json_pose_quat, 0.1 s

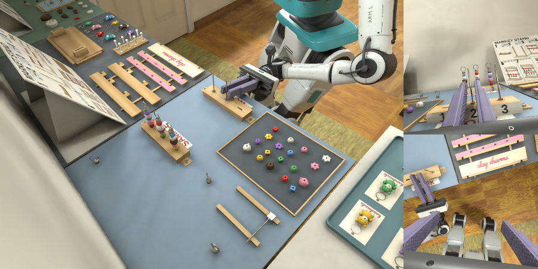R 367 68 262, 0 0 -100, 0 -100 0, 128. L 436 290 50, 88 40 25, 42 -91 0, 16. Base. Camera 650 843 565, -13 -63 -77, -95 30 -8
{"right": {"position": [0.367, 0.068, 0.262], "rotation": [0.000, -1.000, 0.000, -0.001], "gripper": 0.128}, "left": {"position": [0.436, 0.290, 0.050], "rotation": [0.169, -0.597, -0.129, -0.774], "gripper": 0.016}, "base": [0.000, 0.000, 0.000]}

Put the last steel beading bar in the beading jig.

{}
